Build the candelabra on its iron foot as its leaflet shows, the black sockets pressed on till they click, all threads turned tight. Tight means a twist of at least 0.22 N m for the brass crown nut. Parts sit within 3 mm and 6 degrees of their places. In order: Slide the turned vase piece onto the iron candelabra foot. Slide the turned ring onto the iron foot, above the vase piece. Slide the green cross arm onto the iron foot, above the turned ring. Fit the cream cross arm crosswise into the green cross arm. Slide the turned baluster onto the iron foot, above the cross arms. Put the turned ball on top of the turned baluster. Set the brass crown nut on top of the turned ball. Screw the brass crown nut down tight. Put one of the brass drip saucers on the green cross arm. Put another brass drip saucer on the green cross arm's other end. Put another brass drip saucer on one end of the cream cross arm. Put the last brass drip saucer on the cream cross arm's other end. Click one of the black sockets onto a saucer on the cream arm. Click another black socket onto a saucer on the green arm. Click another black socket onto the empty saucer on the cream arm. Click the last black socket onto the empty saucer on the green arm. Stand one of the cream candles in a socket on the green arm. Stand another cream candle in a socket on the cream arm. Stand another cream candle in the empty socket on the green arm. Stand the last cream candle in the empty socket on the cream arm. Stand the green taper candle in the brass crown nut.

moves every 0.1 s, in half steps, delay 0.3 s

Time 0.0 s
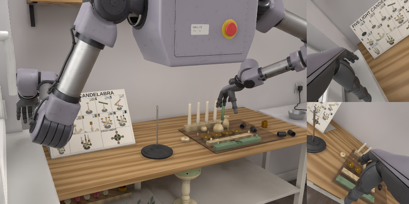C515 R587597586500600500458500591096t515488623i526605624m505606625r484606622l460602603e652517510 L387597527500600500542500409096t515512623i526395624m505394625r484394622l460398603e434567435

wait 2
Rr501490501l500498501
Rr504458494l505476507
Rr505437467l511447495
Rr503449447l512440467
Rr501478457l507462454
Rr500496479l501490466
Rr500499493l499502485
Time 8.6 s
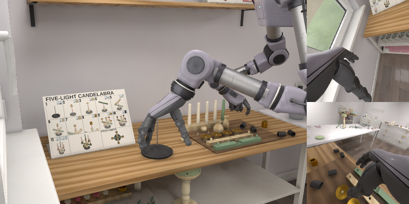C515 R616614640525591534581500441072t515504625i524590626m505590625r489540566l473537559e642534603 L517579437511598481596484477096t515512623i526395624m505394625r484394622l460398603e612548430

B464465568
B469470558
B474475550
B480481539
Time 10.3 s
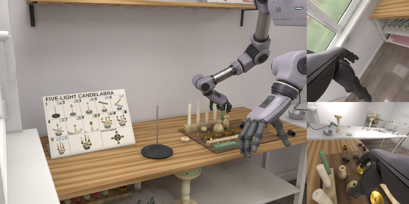C515 R595623657512591540596499472072t515504625i524590626m505590625r489540566l473537559e628540623 L573579432517597486598484511096t515512623i526395624m505394625r484394622l460398603e664548458

R500502500
hold
R500504500
R500522502502500502500
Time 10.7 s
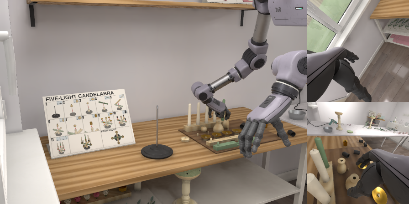C515 R594629656511591540597499474072t515504625i524590626m505590625r489540566l473537559e626543619 L573579433517597486598484511096t515512623i526395624m505394625r484394622l460398603e664548458

R503544504
R504558501
R502560500t500501500i500499500m500498500
R500552500t500505500i500496500m500495500
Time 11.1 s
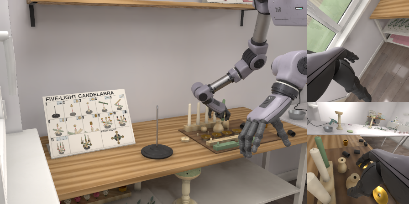C515 R595633656511590541596500474072t515504625i524590626m505590625r489540566l473537559e623544617 L573579433517597486598484511096t515512623i526395624m505394625r484394622l460398603e664548458

R500538500t500508500i499493500m500492500
R498520500t500510500i499490500m500490500
Rt500504500i500496500m500495500
Rt500503500i500496500m500500499
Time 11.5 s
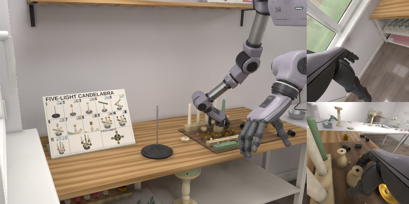C515 R595644657511590541596500474066t515506625i524588626m505587625r489540566l473537559e611547610 L573579433517597486598484511096t515512623i526395624m505394625r484394622l460398603e664548458

Rt500503500i500500499m500501500
hold
Rt500504500
Rt500504500
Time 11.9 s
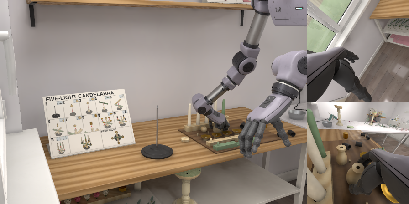C515 R595646657511590541597500474054t515514625i524582626m505583625r489540566l473537559e610547609 L573579433517597486598484511096t515512623i526395624m505394625r484394622l460398603e664548458

Rt501514498i499492500m500492499r500500499l500500499
Rt502529493i499484499m500484497r500500497l500500498
Rt504540486i498477497m500478494l500500497
Rr500500497
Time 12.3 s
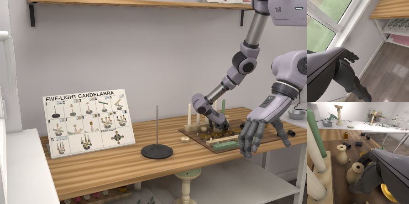C515 R595646657511590541597501474051t515517625i524582625m505583625r489540566l473537559e610547609 L573579433517597486598484511096t515512623i526395624m505394625r484394622l460398603e664548458

Rt504540486i498477496m500478494r500500497l500500498
Rt503537487i498478495m500479494l500500498
Rt503533490i499481497m500481495r500500497l500500498
Rt502527492i499484497m500484496l500501498
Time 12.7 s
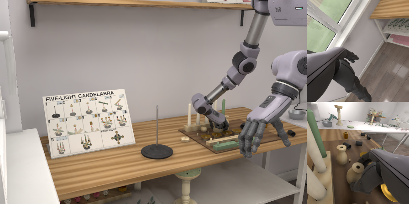C515 R595646657511590541597501474047t515519624i524580625m505582625r489540562l473537556e610547609 L573579433517597486598484511096t515512623i526395624m505394625r484394622l460398603e664548458

Rt502524494i499486498m500487497r500501497l500501498
Rt502520496i499488499m500488498r500501497l500501498
Rt502519496i499489499m500489498l500501498
Rr500501498
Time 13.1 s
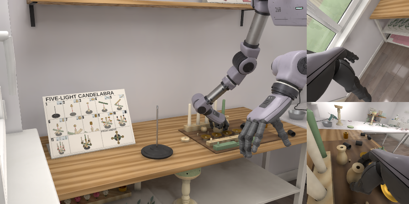C515 R595646657511590541597501474048t515518624i523580625m505582625r488541559l473538553e611547609 L573579433517597486598484511096t515512623i526395624m505394625r484394622l460398603e664548458

Rt502521495i499488498m500488497l500501499
Rt502526494i499485498m500485497r500501499l500501499
Rt503530492i499483497m500483496r500501500
Rt503531491i499483497
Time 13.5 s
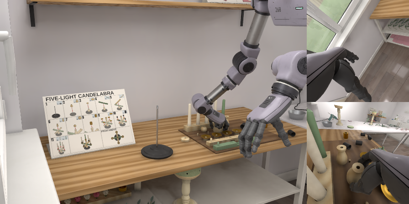C515 R595646657511590541597501474048t515518624i524580625m505582625r488542556l472539551e610547609 L573579433517597486598484511096t515512623i526395624m505394625r484394622l460398603e664548458

hold
Rt503530492
hold
Rt503528493i499484498m500485497
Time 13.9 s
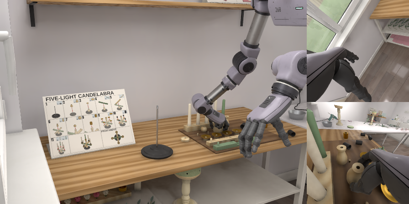C515 R595646657511590541597501474048t515518624i523580625m505582625r488543556l472540551e610547609 L573579433517597486598484511096t515512623i526395624m505394625r484394622l460398603e664548458

Rt503526494i499485498m500486497
R500484500t503525494i499486498
R500462500t502524494
R494450499507508505500t502522495i499487498m500487497
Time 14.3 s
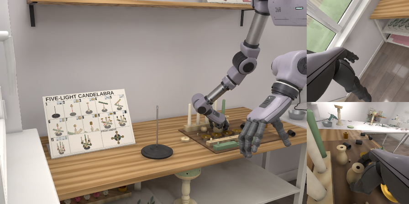C515 R595646657511590541597501474048t515518624i523580625m505582625r488543556l472540551e611547609 L573579433517597486598484511096t515512623i526395624m505394625r484394622l460398603e664548458

R481454493512518512500t501517496i499489498m500489498
R463468484518534523500t500502501i500495500m500495500
R441480478524546534500t500499501i500497500m500496500
R428486474525552538500t501498501i500498500m500497500
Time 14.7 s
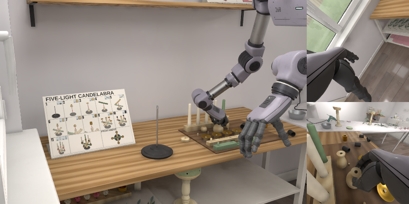C515 R594637656510589544595505468025t516533622i523571624m505574624r488543556l472540551e621545615 L573579433517597486598484511096t515512623i526395624m505394625r484394622l460398603e664548458

R429486466523556539500t499488502i500505501m500502501r500497510l501498509
R429482464519558537500t499487501i501507501m500505501
R447484473511544527500
R476492488504520513500
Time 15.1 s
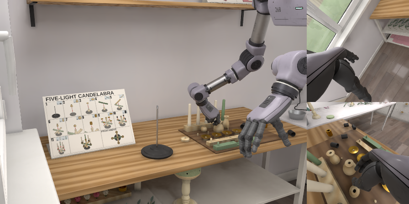C515 R580633650506582557572536440027t516529624i523569625m505571625r488542558l473539552e621544617 L573579433517597486598484511096t515512623i526395624m505394625r484394622l460398603e664548458

Rr500500501
hold
hold
R519498507494484489500t500498500i500502500m500501500
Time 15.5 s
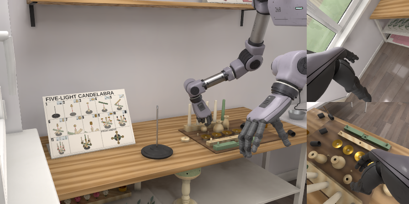C515 R573631647508580560554547430041t515519624i523575625m505575625r489540566l473538559e621544617 L573579433517597486598484511096t515512623i526395624m505394625r484394622l460398603e664548458

R541496515488466478500t500495500i500505500m500505500
R559494524480454469500t500492500i501508500m500508500
R568494527475448464500t500489500i501510500m500510500
R568496531473446464500t500489500i501511500m500511500
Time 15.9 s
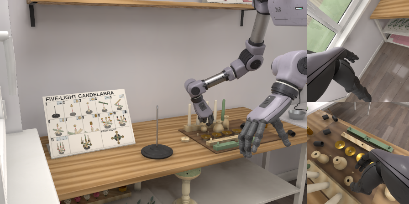C515 R577630648507582557565540435044t515517624i523577625m505577625r489540566l473538559e622544618 L573579433517597486598484511096t515512623i526395624m505394625r484394622l460398603e664548458

R562498528476450468500
R549496526481460473500
R534496521489472482500
R515498514494484491500
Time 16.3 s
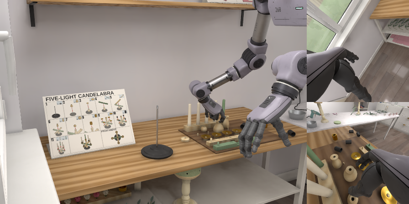C515 R591630654509589544592510462069t514505624i524589625m505589625r489540566l473538559e626542620 L573579433517597486598484511096t515512623i526395624m505394625r484394622l460398603e664548458

hold
hold
hold
R500522498502502500500
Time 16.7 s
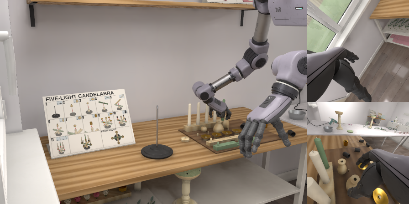C515 R596629657511591540597500475071t514504624i524590625m505590625r489540566l473538559e627542620 L573579433517597486598484511096t515512623i526395624m505394625r484394622l460398603e664548458

R497546496504502499500
R497560492
R497560496t501504500i500498500m500498500
R500552500t501507500i499494500m500495500
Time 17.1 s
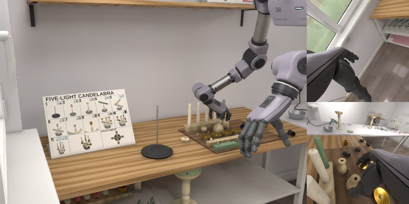C515 R596634656512590541596500473072t514504624i524590625m505590625r489540566l473538559e623544617 L573579433517597486598484511096t515512623i526395624m505394625r484394622l460398603e664548458

R498538498t500507500i499491500m500491500
R498520498t500506500i499494500m500490500
Rt500505500i500495500m500495500
Rt500505500i500495500m500496500
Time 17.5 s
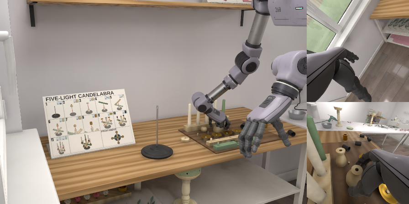C515 R595645656512590542596500473061t515509624i524585625m505585625r489540566l473538559e612547609 L573579433517597486598484511096t515512623i526395624m505394625r484394622l460398603e664548458

Rt500504500i500498500
Rt501519498i499491499m500490498r500500498l500500498
Rt503535491i499484497m500483495r500500497
Rt504540488i498480496m500480494l500500497
Rm500480494r500500497
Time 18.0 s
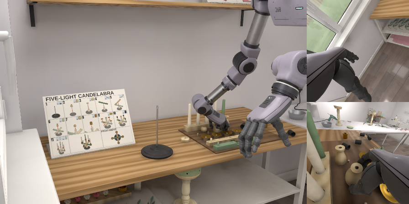C515 R595646656511590542596500473050t515515624i523580625m505580625r489540566l473538559e611547609 L573579433517597486598484511096t515512623i526395624m505394625r484394622l460398603e664548458

Rt504539488i498478496m500478494r500500497l500500498
Rt503535489i498480496m500480494l500500498
Rt503530492i499483497m500483496r500500497l500500498
R500502502t503525494i499486498m500486497l500500498
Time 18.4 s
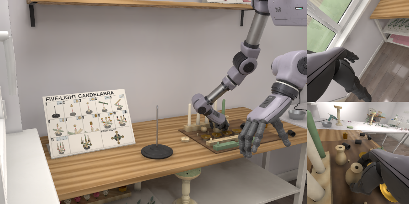C515 R595646656511590542596500474047t515517624i523579625m505579625r489540562l473538556e611547609 L573579433517597486598484511096t515512623i526395624m505394625r484394622l460398603e664548458

Rt502521496i499488499m500488498r500501497l500501498
Rt502518497i499490499m500489498l500501498
Rt502517498r500501498l500501498
R500498502t502516498r500501499
R500478502t502520496i499489498m500488497r500501499l500501499
R498456500500502500500t502523495i499488498m500487497r500501499
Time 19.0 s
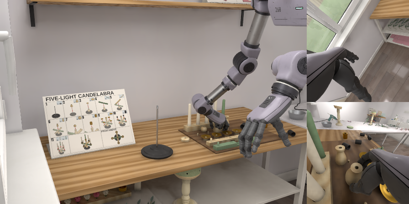C515 R595646656511590542596500473048t515516624i523579626m505579626r488541557l473539552e611547609 L573579433517597486598484511096t515512623i526395624m505394625r484394622l460398603e664548458

R489450496507512507500r500501499
R476458490515524516500t501514497i499490499m500490498
R458472481521538525500t500499501i500499500m500499500
R445484475524548534500t499483504i501508502m500509502r500498507l500498506
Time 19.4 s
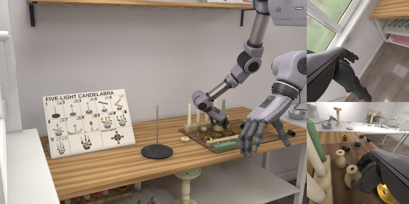C515 R594638655511590543595503470022t516532621i523569624m505569624r488542556l472540551e619546613 L573579433517597486598484511096t515512623i526395624m505394625r484394622l460398603e664548458

R436488470525552536500
R458492479514536524500r500499506
R482498491r500499505l500499504
hold
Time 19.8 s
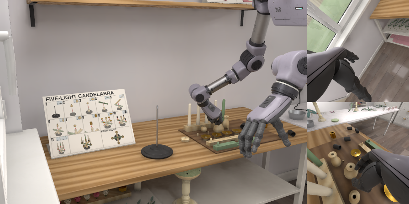C515 R584634651508583555578529445035t516523624i523573625m505573625r489541561l473538556e622544616 L573579433517597486598484511096t515512623i526395624m505394625r484394622l460398603e664548458

Rl500500502
hold
R512498498495494495500t500496500i500503499m500503500
R526496496487486486500t500493500i501507499m500507500
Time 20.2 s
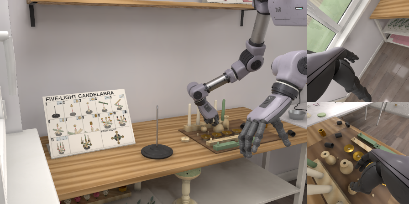C515 R582633650508583556573533441041t515519624i523575626m505575625r489540566l473537560e621544616 L573579433517597486598484511096t515512623i526395624m505394625r484394622l460398603e664548458

R538494499480476479500t500490500i501510500m500510500
R546492508477466475500t500489500i501511500m500511500
R544490521480462477500t500490500i501509500m500509500
R536488530484462480500t500494500
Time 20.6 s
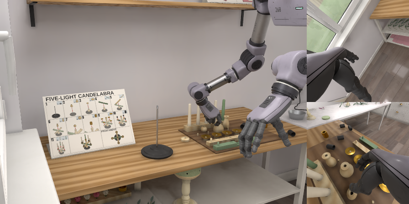C515 R586633649510586550581522446054t515513624i524582625m505582625r489540566l473538560e623544617 L573579433517597486598484511096t515512623i526395624m505394625r484394622l460398603e664548458

R524486532489468486500i500502500
R519488525494476487500
R511494514497486492500
R505498503
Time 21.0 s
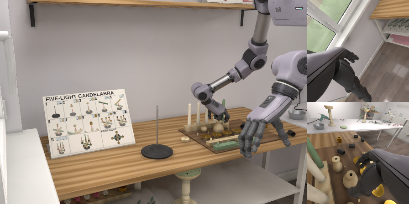C515 R594630654510590541595504468072t515504624i524590625m505590625r489540566l473538560e626543619 L573579433517597486598484511096t515512623i526395624m505394625r484394622l460398603e664548458

hold
hold
R500522500
R500546500502502498500
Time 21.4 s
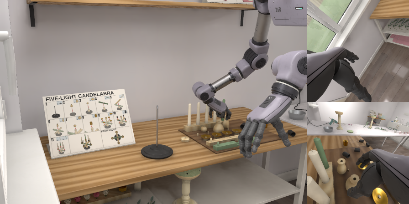C515 R596629656511591541597500474072t515503624i524590625m505590625r489540566l473538560e627542620 L573579433517597486598484511096t515512623i526395624m505394625r484394622l460398603e664548458

R499558496
R497560496t500502500i500497500m500498500
R500552500t500506500i499494500m500495500
R498540498t500509500i499491500m500491500
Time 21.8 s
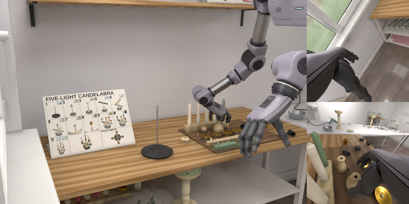C515 R596637656512590541596499473072t515503624i524590625m505590625r489540566l473538560e620545614 L573579433517597486598484511096t515512623i526395624m505394625r484394622l460398603e664548458

R500522500t500510500i499494500m500490500
Rt500504500i499495500m500495500
Rt500503500i500496500m500496500
Rt500506500
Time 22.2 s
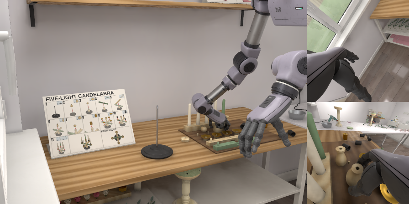C515 R596646656512590541596499473055t515512624i524582625m505582625r489540566l473538560e610547609 L573579433517597486598484511096t515512623i526395624m505394625r484394622l460398603e664548458

Rt501523496i499490499m500490498r500501498l500500498
Rt503538490i499482497m500483495r500500497
Rt504541487i498480496m500480494r500500497l500500497
Rt504541486i498477495m500477493r500500497
Rt504539487i498478495r500500497l500500498
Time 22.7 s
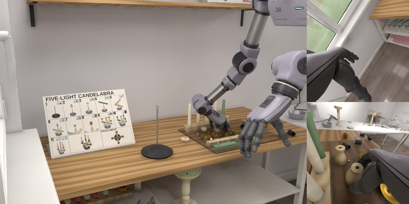C515 R596646656512590541596499473048t515516624i523579625m505580625r489540564l473538558e610547609 L573579433517597486598484511096t515512623i526395624m505394625r484394622l460398603e664548458

Rt504535489i498480496m500479494r500500497l500500498
Rt503530492i499483497m500483496r500500497l500500498
Rt502525494i499486498m500486497r500501497l500500498
R500498500t502520497i499489499m500488498r500501497l500501498
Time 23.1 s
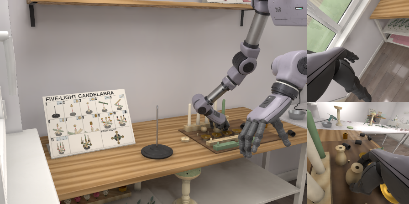C515 R596646656512590541596500474047t515516624i523578625m505579625r489540560l473538556e611547609 L573579433517597486598484511096t515512623i526395624m505394625r484394622l460398603e664548458

R500478500t502517497i499491499m500490498l500501498
R498456500500502502500t502516498r500501499l500501498
R489448496507512507500t502515498i499493499m500492498
R476452488515524516500t501516498r500502499l500501499
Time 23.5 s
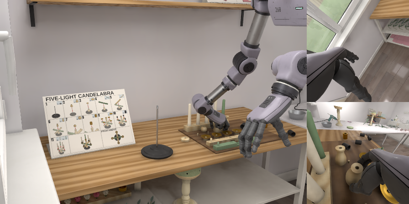C515 R596644656512590541596500473047t515516624i523577625m505578625r488541557l473538553e613547610 L573579433517597486598484511096t515512623i526395624m505394625r484394622l460398603e664548458

R456466479523538525500t502519497i499491499m500490498
R443478473525550530500t502521496l500501499
R429480468526556534500
R427478468523556537500t501520496
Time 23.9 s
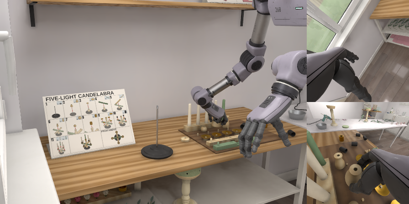C515 R591634654509587549590513459047t515516624i523577625m505578625r488543556l472539551e622545616 L573579433517597486598484511096t515512623i526395624m505394625r484394622l460398603e664548458

R429478466519556537500
R426474462517560538500t501518496
R424472460514562536500
R424470462510562535500
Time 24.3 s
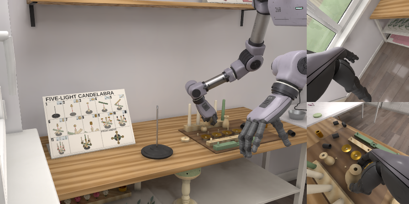C515 R576630647510580559560543432046t515516624i523577626m505578626r488543556l472540551e621544617 L573579433517597486598484511096t515512623i526395624m505394625r484394622l460398603e664548458

R426468462506562534500
R426464460502564534500t502519497m500489497
R428460460498564533500
R428458460493564532500
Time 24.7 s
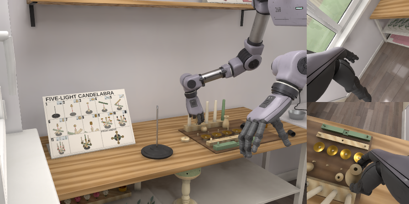C515 R560623639517578559511558420046t515516624i523577626m505578626r488543556l472540551e619543619 L573579433517597486598484511096t515512623i526395624m505394625r484394622l460398603e664548458

R428456460491564530500
R428454458487564529500
R430452457482564527500
R432448457478564526500
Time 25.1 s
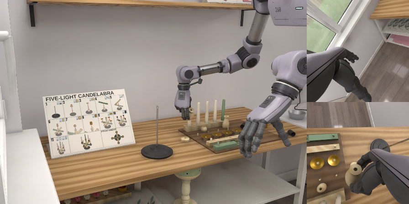C515 R545615629524585547461553425046t515516624i523577626m505578625r488543556l472540551e618541622 L573579433517597486598484511096t515512623i526395624m505394625r484394622l460398603e664548458

R434446457474562525500
R436446456469560522500
R438444458465558520500
R442440457463558519500
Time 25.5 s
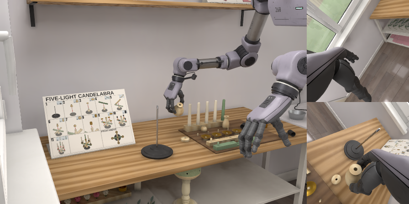C515 R530604619523595521421531447046t515516624i523577626m505578625r488543556l472540551e616539625 L573579433517597486598484511096t515512623i526395624m505394625r484394622l460398603e664548458

R447440461458556517500
R449440462456552516500
R456446467457546511500
R467458475465536506500
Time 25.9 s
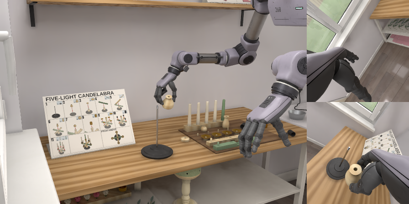C515 R517591609511598486402508479046t515516624i523577626m505578625r488543556l472540551e616538628 L573579433517597486598484511096t515512623i526395624m505394625r484394622l460398603e664548458

R479484483474526504500
R488508490484516503500
R497514494
hold
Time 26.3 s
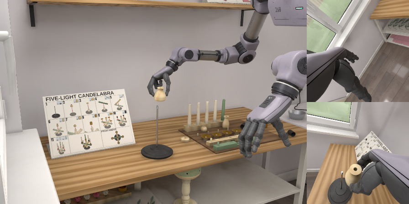C515 R509583602498592460400501506046t515516624i523577626m505578625r488543556l472540551e616537629 L573579433517597486598484511096t515512623i526395624m505394625r484394622l460398603e664548458

hold
R500500500
R499500496
R495502481497500496500
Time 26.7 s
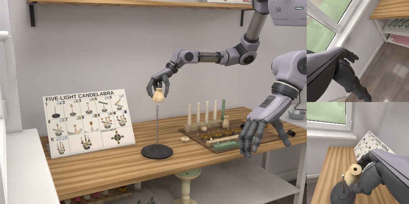C515 R508584601497590457400500509046t515516624i523577626m505578625r488543556l472540551e616538627 L573579433517597486598484511096t515512623i526395624m505394625r484394622l460398603e664548458

R489502461495500493500
R489502457495500493500
R492504463497500494500
R494504477497500496500
R495504483497500496500
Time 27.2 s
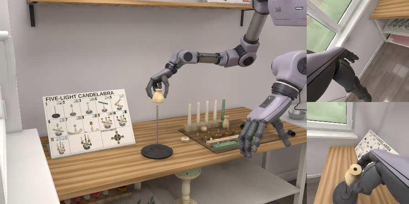C515 R507585596499589455400504509046t515516624i523577626m505578625r488543556l472540551e613542621 L573579433517597486598484511096t515512623i526395624m505394625r484394622l460398603e664548458

R497506492
R499510496
R500510500
R500510500
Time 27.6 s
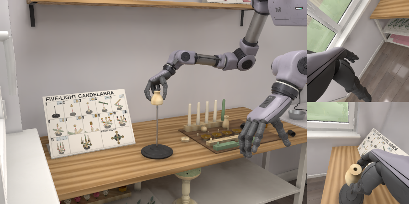C515 R506586591502588453401507509046t515516624i523577626m505578625r488543556l472540551e611544616 L573579433517597486598484511096t515512623i526395624m505394625r484394622l460398603e664548458

R500510500
R502514500
Rt500521496i500490498
Rt499522496
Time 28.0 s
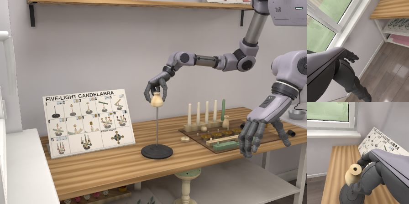C515 R505587591502588453401507509046t516515624i523577626m505577625r488543556l472540551e611544615 L573579433517597486598484511096t515512623i526395624m505394625r484394622l460398603e664548458

Rt499524495
Rt499525495i500490498m500490497
R504510499t499526495m500489497
R504504499i500489498
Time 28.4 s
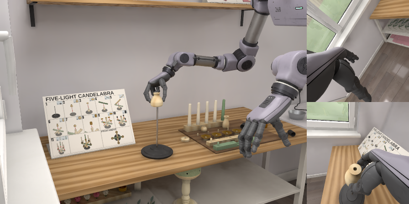C515 R505588591502588453401507509046t517515624i523576625m505576625r488543556l472540551e611544615 L573579433517597486598484511096t515512623i526395624m505394625r484394622l460398603e664548458

R504496499
R502490500
R500486500
R498488500t503523496i500490499
